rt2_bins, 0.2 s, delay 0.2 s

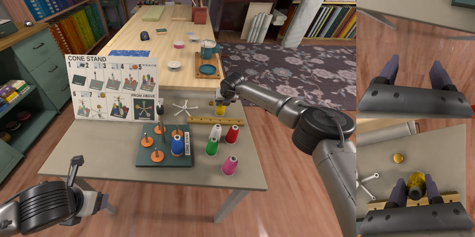R 730 -448 76, 37 -17 -91, -40 -91 0, 39. L 455 165 100, 30 -12 -95, -41 -91 -1, 66. Base. Head -20 47. Camera 235 -27 604, 64 -23 -73, -34 -94 0

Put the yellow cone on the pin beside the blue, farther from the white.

0 127 130 138 128 128 128 157 128 128 128 128 128 128 75 128 128 128 128 128
